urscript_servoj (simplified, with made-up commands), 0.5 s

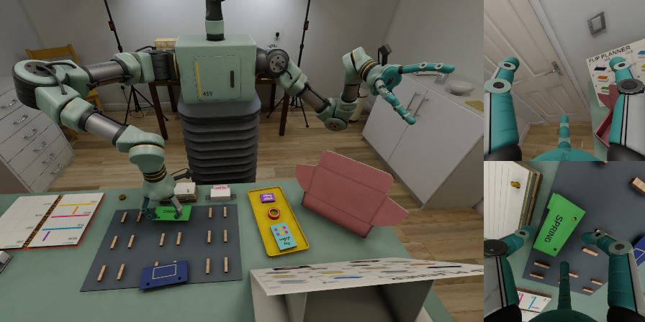R joints 103 37 -124 112 110 -73 100, 450 -191 57, 0 0 -100, 99 -13 0, 76, tips 0 -60 147, 34 20 147, -34 20 147. L joints 12 48 43 141 76 -97 143, 438 488 394, 98 17 -7, 17 -98 7, 142, tips 0 82 147, 71 -41 147, -71 -41 147. Torso joints 352. Base. Camera 914 -15 627, -76 10 -64, 12 99 1
right: servoj([1.7982, 0.6473, -2.1627, 1.9615, 1.9238, -1.2759, 1.7458])
right: rq_move(118)
right: set_thumb([0.000, -0.060, 0.147])
right: set_index([0.034, 0.020, 0.147])
right: set_middle([-0.034, 0.020, 0.147])
left: servoj([0.2127, 0.8441, 0.7564, 2.4568, 1.3294, -1.6954, 2.5041])
left: rq_move(0)
left: set_thumb([0.000, 0.082, 0.147])
left: set_index([0.071, -0.041, 0.147])
left: set_middle([-0.071, -0.041, 0.147])
set_torso([0.352])
set_base([0.000, 0.000, 0.0000])

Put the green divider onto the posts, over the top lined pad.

right: servoj([1.7465, 0.6406, -2.1681, 1.9468, 1.8628, -1.2482, 1.7543])
right: rq_move(117)
right: set_thumb([0.000, -0.061, 0.147])
right: set_middle([-0.034, 0.020, 0.146])
left: servoj([0.2133, 0.8439, 0.7550, 2.4562, 1.3284, -1.6950, 2.5037])
set_base([0.000, 0.000, 0.0003])
